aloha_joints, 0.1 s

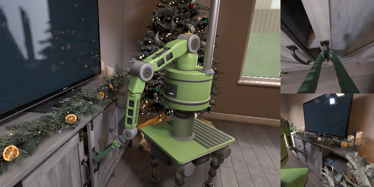R joints -8 105 68 59 -41 -8, 703 -95 3, 50 -50 -71, -71 -71 0, 20. Torso joints 41. Camera 1037 1026 838, -48 -82 -31, -87 50 2
[-0.133, 1.836, 1.185, 1.023, -0.716, -0.143, 0.14, 0.041]

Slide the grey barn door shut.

[-0.133, 1.836, 1.186, 1.023, -0.717, -0.142, 0.00, 0.041]
